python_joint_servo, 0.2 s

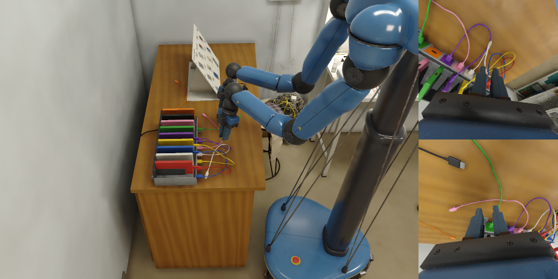R joints 14 9 85 12 -85 -54, 524 -276 843, 19 17 -97, -65 76 0, 22. L joints -39 20 77 -12 -96 81, 487 -55 884, 15 14 -98, -69 73 0, 14. Torso joints 762. Base. Camera 342 1067 1915, 13 -72 -68, -99 -17 -1
right.servo_j([0.238, 0.155, 1.487, 0.211, -1.491, -0.944])
right.gripper.move(0.022)
left.servo_j([-0.679, 0.353, 1.346, -0.204, -1.669, 1.411])
left.gripper.move(0.014)
torso.move(0.762)
base.move(0.000, 0.000, 0.000)

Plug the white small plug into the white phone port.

left.servo_j([-0.618, 0.360, 1.350, -0.148, -1.687, 1.495])
